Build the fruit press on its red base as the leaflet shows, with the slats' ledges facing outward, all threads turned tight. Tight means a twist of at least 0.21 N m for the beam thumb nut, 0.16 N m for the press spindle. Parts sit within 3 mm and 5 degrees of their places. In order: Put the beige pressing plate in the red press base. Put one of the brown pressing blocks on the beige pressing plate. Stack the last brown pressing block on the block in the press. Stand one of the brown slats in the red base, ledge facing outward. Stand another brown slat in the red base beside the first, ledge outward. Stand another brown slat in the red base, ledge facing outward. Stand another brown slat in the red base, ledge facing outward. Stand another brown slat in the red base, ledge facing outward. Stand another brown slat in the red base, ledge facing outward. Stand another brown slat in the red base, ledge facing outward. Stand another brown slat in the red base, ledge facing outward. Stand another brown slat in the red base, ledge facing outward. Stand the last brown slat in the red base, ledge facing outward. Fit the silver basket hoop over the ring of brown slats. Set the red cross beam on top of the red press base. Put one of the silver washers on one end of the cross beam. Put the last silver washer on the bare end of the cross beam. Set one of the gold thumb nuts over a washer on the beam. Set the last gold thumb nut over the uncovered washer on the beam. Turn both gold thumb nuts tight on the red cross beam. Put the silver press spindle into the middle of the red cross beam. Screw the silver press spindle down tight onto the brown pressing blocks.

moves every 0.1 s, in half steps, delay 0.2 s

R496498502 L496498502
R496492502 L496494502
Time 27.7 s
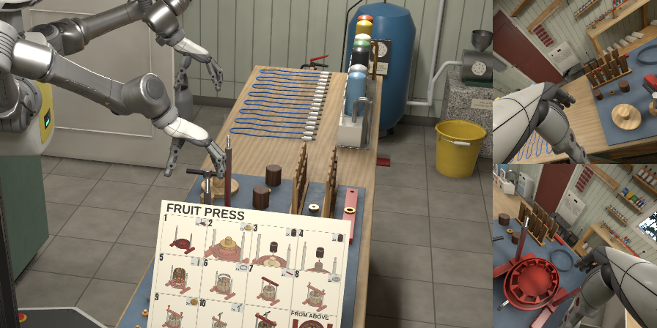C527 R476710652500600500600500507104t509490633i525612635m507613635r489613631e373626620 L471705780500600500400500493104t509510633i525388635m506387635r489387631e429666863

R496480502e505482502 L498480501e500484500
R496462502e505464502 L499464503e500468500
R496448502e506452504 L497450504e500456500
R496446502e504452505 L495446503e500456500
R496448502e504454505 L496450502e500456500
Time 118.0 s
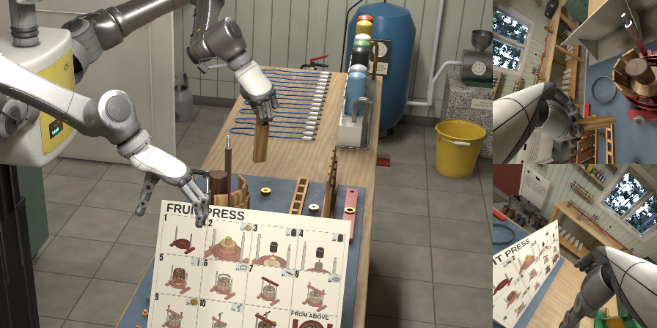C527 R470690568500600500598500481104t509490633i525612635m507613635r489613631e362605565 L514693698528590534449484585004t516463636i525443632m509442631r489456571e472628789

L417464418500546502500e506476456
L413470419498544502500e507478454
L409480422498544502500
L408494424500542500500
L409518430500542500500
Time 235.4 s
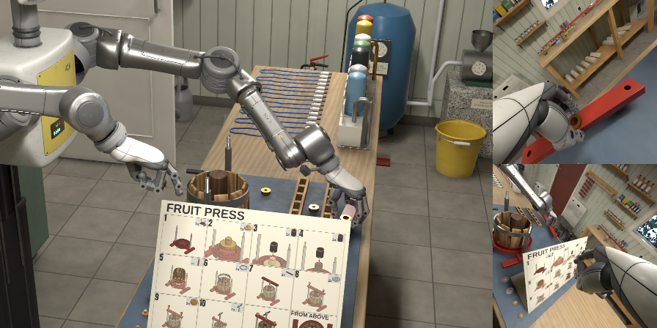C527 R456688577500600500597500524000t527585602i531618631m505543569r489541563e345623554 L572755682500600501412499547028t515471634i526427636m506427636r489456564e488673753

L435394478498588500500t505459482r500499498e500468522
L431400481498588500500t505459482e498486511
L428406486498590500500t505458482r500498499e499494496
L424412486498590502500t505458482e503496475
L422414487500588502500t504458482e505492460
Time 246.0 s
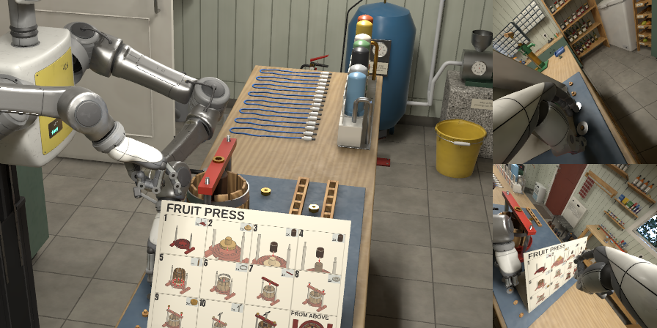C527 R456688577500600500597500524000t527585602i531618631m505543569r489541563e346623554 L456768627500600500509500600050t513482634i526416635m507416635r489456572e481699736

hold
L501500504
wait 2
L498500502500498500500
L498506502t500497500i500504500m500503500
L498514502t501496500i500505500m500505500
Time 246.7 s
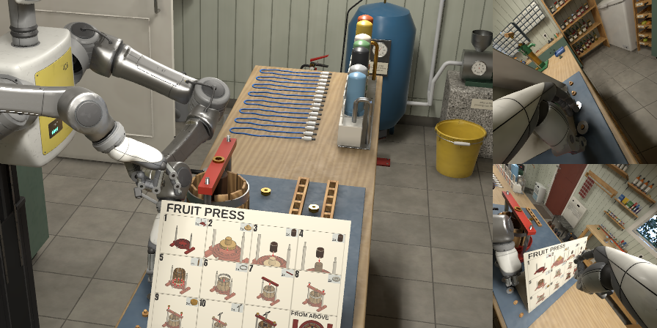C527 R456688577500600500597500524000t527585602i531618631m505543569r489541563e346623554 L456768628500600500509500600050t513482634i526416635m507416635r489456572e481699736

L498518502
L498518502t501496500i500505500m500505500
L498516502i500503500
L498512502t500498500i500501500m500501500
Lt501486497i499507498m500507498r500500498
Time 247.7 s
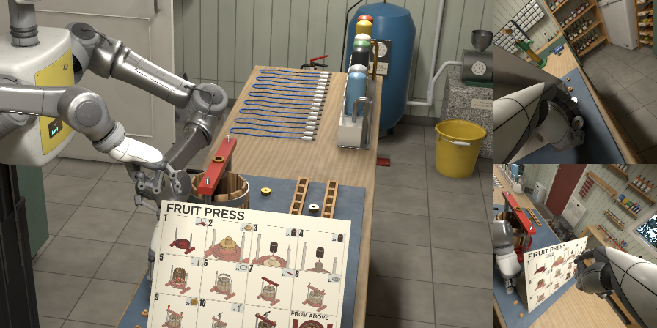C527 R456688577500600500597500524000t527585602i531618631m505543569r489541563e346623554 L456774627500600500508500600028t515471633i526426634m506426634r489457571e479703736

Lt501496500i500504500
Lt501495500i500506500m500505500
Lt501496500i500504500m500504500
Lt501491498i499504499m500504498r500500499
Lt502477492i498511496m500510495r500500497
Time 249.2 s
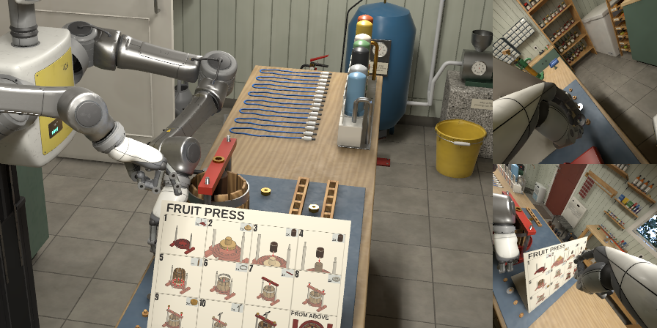C527 R456688577500600500597500524000t527585602i531618631m505543569r489541563e346623554 L459749640501600499532500595015t516463633i526427636m506437633r489456563e487674746

L526398579502548502500t498497499i499508498e494410552
L528400582502552502500t498497499i499506498r499499499e493462567
L531404586502554502500t499495499i499508498m500503499r499499499e493490560
L538408588502554502500t499491498i499509498m500505498e493490548
L546416589502552502500t499488497i499510498m500506498e492488542
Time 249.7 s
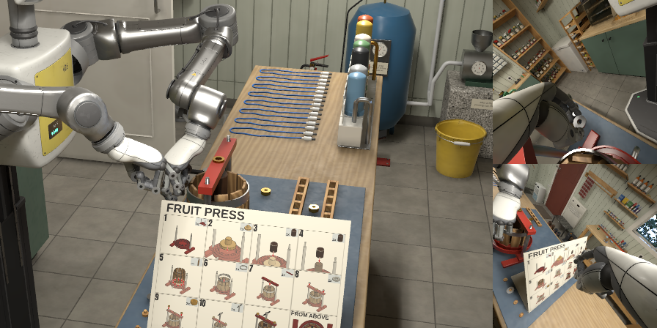C527 R456688577500600500597500524000t527585602i531618631m505543569r489541563e346623554 L466723661501600499570500572019t516467634i526430635m507433635r489454560e486652762

L552424590502552502500t499488497m500503499e492490534
L559434592502550502500t499489497i498508498e493492528
L565444595502546502500t499493498i498506498m500499500e493492526
L569460594504542501500t498495499i499505499m500498501r500500501e495496517
L569476591504536501500t498497500i499504499r501500502e496498513
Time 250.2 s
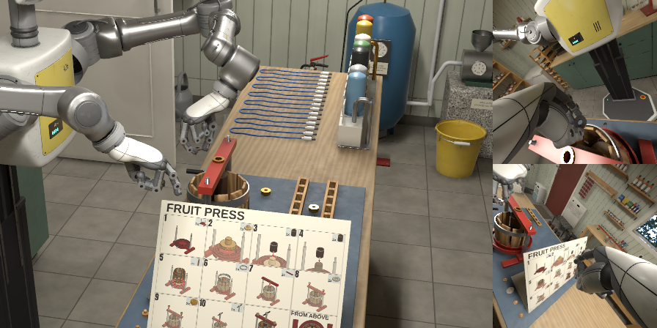C527 R456688577500600500597500524000t527585602i531618631m505543569r489541563e346623554 L481705684501600498594500534017t516467634i526431636m507436634r488454560e484649773

L560492576504528499500t498498500r501501503
R496498503 L549508562502522500500t499498499i499503499r500501504
L530520541502514500500t499498499i500503499m500499500r500502504
L514524522502508500500t499498499i500502499r500501504
L504516509t499498500r500501503
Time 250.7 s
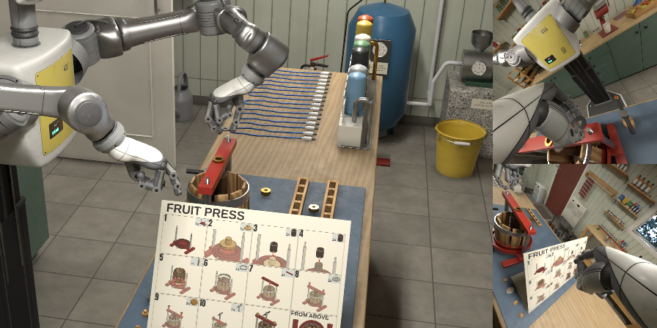C527 R456688577500600500597500524000t527585602i531618631m505543569r489541563e346623554 L495704701500600499599500511020t515469634i526431636m507434635r489455564e483651778

Lt500495499i499503499m500501499
Lt500492498i499505499m500502499r500500499
Lt500492498r500499497
L498500502502500500500t500493498
L498500498507500497500t499493499i499506499m500502500r500499497
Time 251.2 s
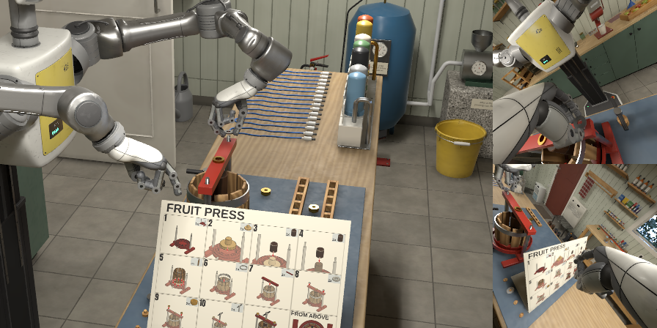C527 R456688577500600500597500524000t527585602i531618631m505543569r489541563e346623554 L496706702500600500600500510019t516467634i526430636m507434634r489456566e483652778

L499502494513500495500t499494499m500501500r500499497
L498502490515500495500t499494499
L496502491515500495500t499495499i500504499r500500499
L497502496509500496500t499496499i500503499m500499500r500501502
L498504502t499497499r500501503
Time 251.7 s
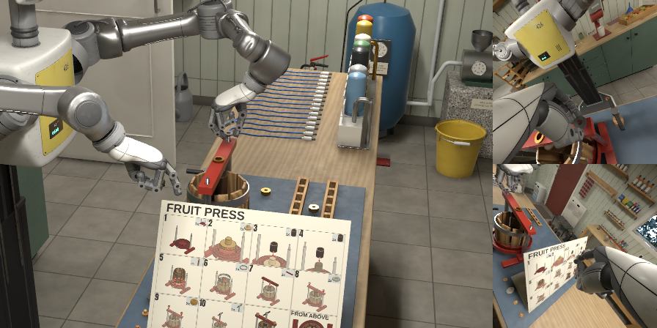C527 R456688577500600500597500524000t527585602i531618631m505543569r489541563e346623554 L496707700503599511599496510019t516468634i526431636m507435635r489454562e484651772

L499506504t499498499r500501504
L499508504t499498499i499502499m500499500
L498508502t499498499r500501503
L496506503t499497499
L496504503t500494499i500505499m500502500r500500501
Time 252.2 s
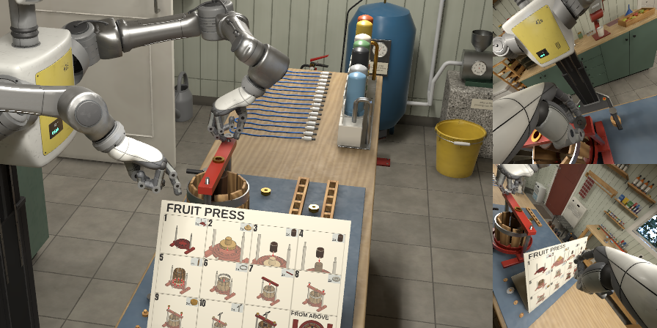C527 R456688577500600500597500524000t527585602i531618631m505543569r489541563e346623554 L496709700504599512599495509020t515468634i526430636m507433635r489456566e485652771

Lt500489498i499507499m499504499r500499498
Lt501484496i499510498m499506498r500500497
Lt500487496i499509497m500504498r500500497
Lt500491498i499507498m500501500r500499497
Lt499494498i499505498m500498501r500499497
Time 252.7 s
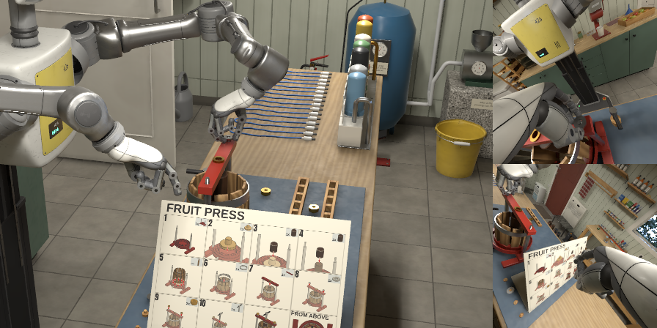C527 R456688577500600500597500524000t527585602i531618631m505543569r489541563e346623554 L496710700504599512599495509016t516466634i526431636m506437634r489456565e485652771

Rt499498503m500500501 Lt499496499m500497501r500499498
Rt496485516i498498501m500496510 Lt499496499i499505499
Rt489450533i496496503m500509541r500501502 Lt499496499r500500501
Rt484421530i495495504m501545562r500501505 L498498502t499495499
Rt487427517i496495503m501569555 Lt499495499
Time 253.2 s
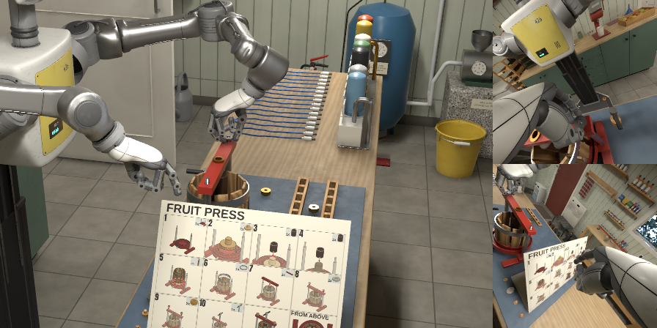C527 R456688577500600500597500524000t523570619i529617632m505540581r489541564e346623554 L496710700504599512599495509019t516467634i526430636m506435634r489455562e485652771

Rt491447499m501561527r500501505 Lt499495499
Rm501533504r500502504 Lt499495499
Rm501512499 Lt499495499
Lt499495499m500501500
Rt500502500i500498500m500496500 Lt500497499i499502499
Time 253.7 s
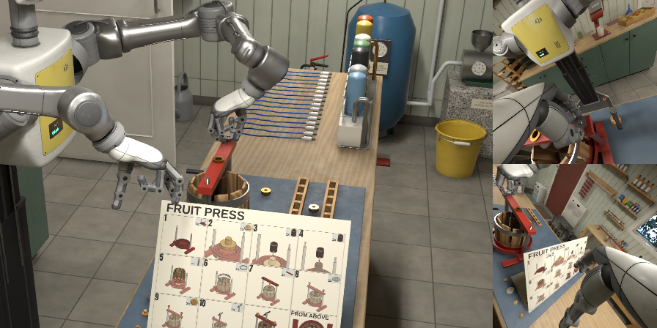C527 R456688577500600500597500524103t509491633i525611635m506611635r489543571e346623554 L496710700504599512599495509019t516467634i526431636m507434634r489455563e485652771

Rt501506501i500495500m500490500 Lt500500499i500499500m500500499
Rt501509501i500492500m500488500 Lt500501500m500499500
Rt502510500i501495498m500489500 Lm500498500
Rt502510500i501497498m500489500 Lt500501500i500499500
Rt502510500i500496499m500489500 Lt500501500m500498500
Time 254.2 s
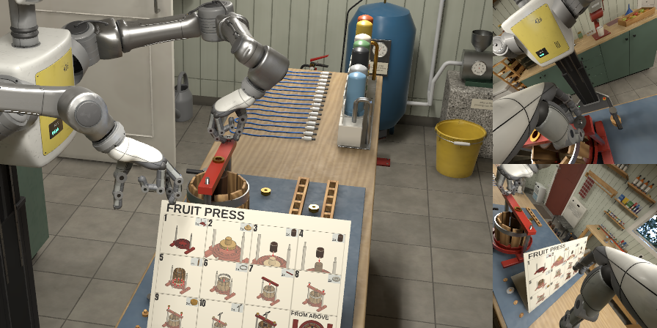C527 R456688577500600500597500524085t510500634i525601637m507600635r489544572e346623554 L496710700504599512599495509021t515469634i526429636m507434634r489455563e485652771

Rt502510500i500493500m500489500 Lt499505500i500495500m500495500
Rt502511500i500490500m500489500 Lt499506500i500494500m500492501r500501504
Rt502510500i500489500m500489500 Lm500492501r500501506
Rt502510500i500489500m500495500 Lm500494501r500501506
Rt501509500i500489500m500495500 Li499500499m500495501r500501504
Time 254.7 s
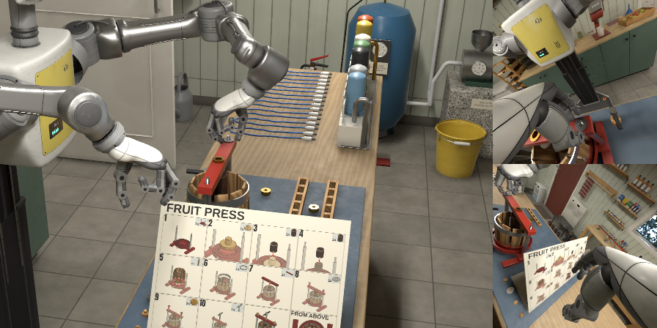C527 R456688577500600500597500524055t513515634i526590635m507583635r489544572e346623554 L496709700504599512599495509033t514474634i526423636m507427634r489456567e485652771

Rt500502500i500495500 Lm500495501
Rt500502500i500495500 Lr500500502
Rt500502500m500498500 Lm501496502r500500501
Rt501516497i499492499m500493498r500500497 Lm501496502
Rt500501500i500498500m500499500r500500499
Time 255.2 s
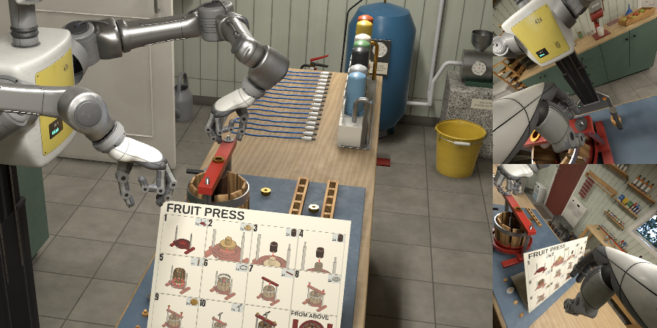C527 R456688577500600500597500524040t514522634i526579636m507578635r489544572e346623554 L496709700504599512599495509035t514475634i525423635m507424635r489456571e485652771

R494500513500492500500m500501500r500500501 L497488505500498500500m500501500
R486502533500476500500t499493501m500504501r500500502 L497464505500494500500e496476501
R478508555500456500500r500500501 L499446525500482500500m499503499e487464527
R473514572500438500500 L499438559498460500500e473462570
R471518581500424500500 L500444592494438501500e454472617
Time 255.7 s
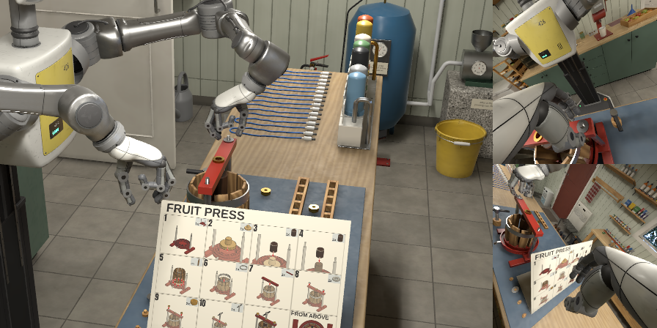C527 R454689583500600500592500540037t514524634i525577635m507577635r489544572e346625553 L496703702503599513599495515036t514475634i525423635m507422636r489457571e483648774

R470520585500414500500 L500454614492424500500e430474644
R471522579500412500500 L497470623494416499500e411478650
R473526572500410502500 L495478621494412499500e395480643
R474530564500410502500 L494484615494410499500e382480629
R475534560500410502500 L495486611493410497500
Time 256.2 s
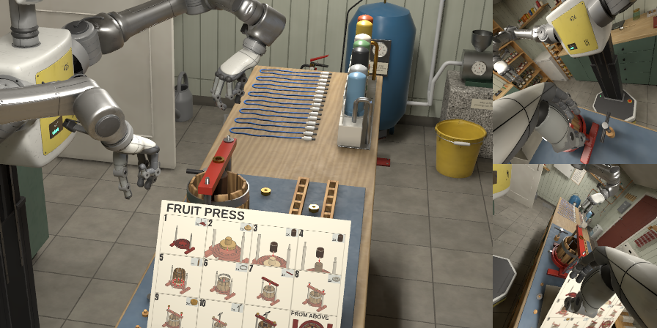C527 R447695603501600499540500592037t514524634i525577636m507578635r489544571e360640544 L496693730497600507567496575036t514475634i525423635m506423635r489457571e463640810

R477538558500410502500 L494486613495412495500
R478540555500410502500 L492488618497414494500
R481544551500412502500 L492488614497424494500
R484548544498412502500e623582525 L493488601497438496500
R489554537498410500500e617576534 L496490582499452496500
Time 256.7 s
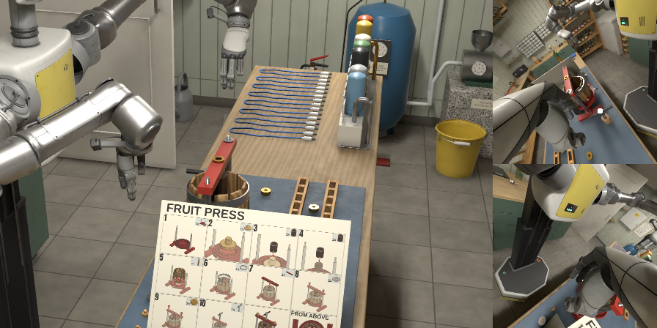C527 R442706618501600500461500592037t514524634i525577636m507578635r489544571e388665541 L494690759498600501494499600036t514475634i525423635m506423635r489457571e427636835

R494560530500410500500e606572541 L498492562502466498500
R496564521500412500500e595564547 L497494539502480498500
R500566512498412500500e586526544 L495498517
R505566505498412500500e579486542
R508566498498412500500e573468541
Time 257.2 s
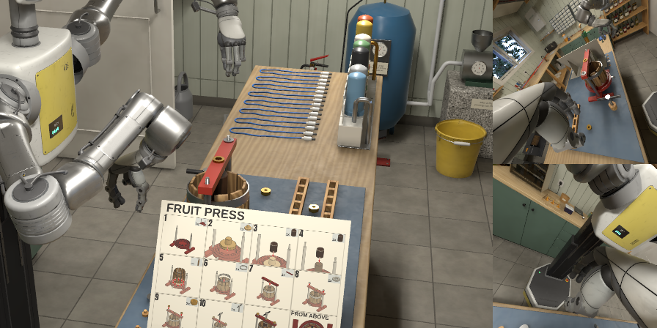C527 R441722625500600501406500534037t514524634i525577636m507578635r489544571e414680552 L494689774500600500467500594036t514475634i525423635m506423635r489457571e411635840

R511568492500412498500e565464540
R515570485500412498500e559466540
R518572478500412498500e552464537
R521574473500412498500e546466536
R525578471500416498500e541472535 Le506502499
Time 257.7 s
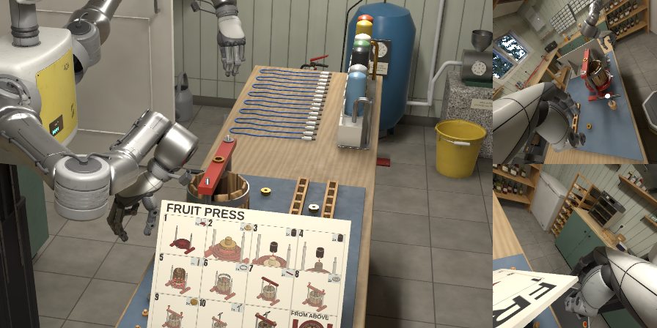C527 R445741622499600500410499456037t514524634i526577636m507578635r489544571e431671562 L494689774500600500467500594036t514475634i525423635m506423635r489457571e411635840

R529582470500420498500e535478534 Le508506498
R527580470502438498500e530486529
R524568475502466498500e516504517
R515558483e505524505
R504544491
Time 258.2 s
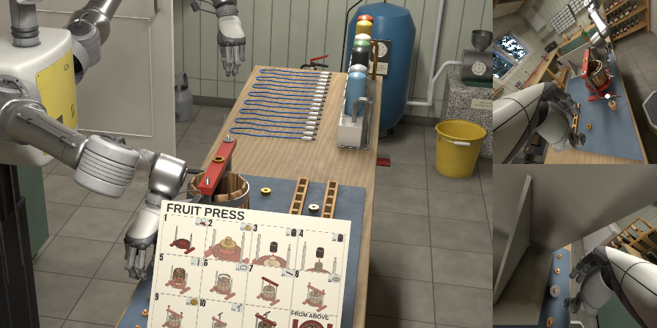C527 R452761615499600500451499413037t514524634i526577636m507578635r489544571e439667570 L494689774500600500467500594036t514475634i525423635m506423635r489457571e411635840

R499528496
hold
R498502498500500498500
hold
hold
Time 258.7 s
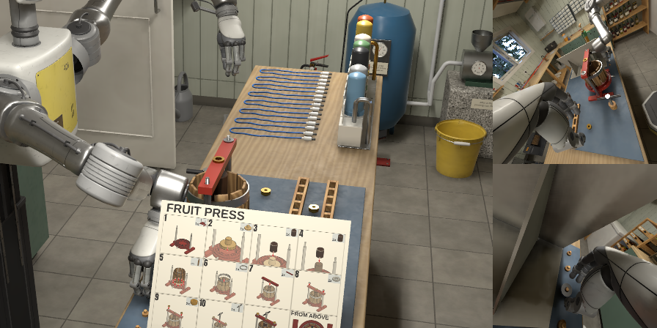C527 R453768614500600500452500412037t514524634i526577636m507578635r489544571e439672570 L494689774500600500467500594036t514475634i525423635m506423635r489457571e411635840

hold
hold
R499500496 L497496494
R499500494 L497496493
hold
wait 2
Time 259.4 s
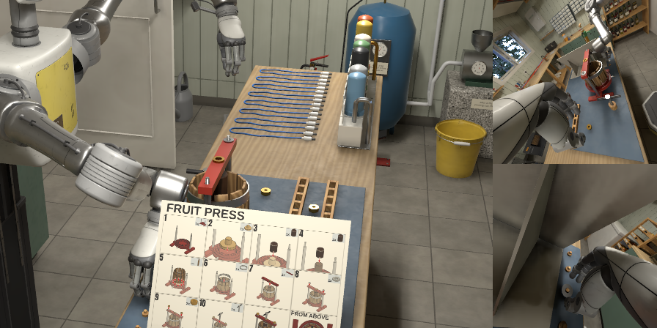C527 R453768613500600500452500412037t514524634i526577636m507578635r489544571e439672570 L494688773500600500467500594036t514475634i525423635m506423635r489457571e412635840

R498506498i500499500
R499516496t500505500i500497500m500498500r500500499
R499520496502500500500t500501500i500499500m500499500r500499500
R497518496t500504500i500498500m500498500r500500499
R497516496t500498500i500501500m500501500r500500501
R498512498i500501500m500501500
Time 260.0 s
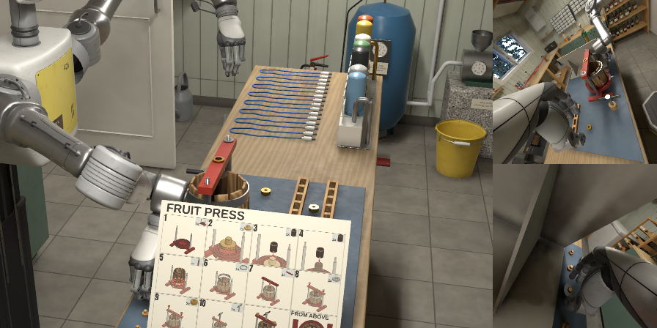C527 R454771613500600500452500412033t515526634i525575636m507576635r489543571e439674570 L494688773500600500467500594036t514475634i525423635m506423635r489457571e412635840

R498506498m500501500
hold
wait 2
Rt500503500i500496500m500497500
Rt501504500i500495500m500495500
Ri500495500
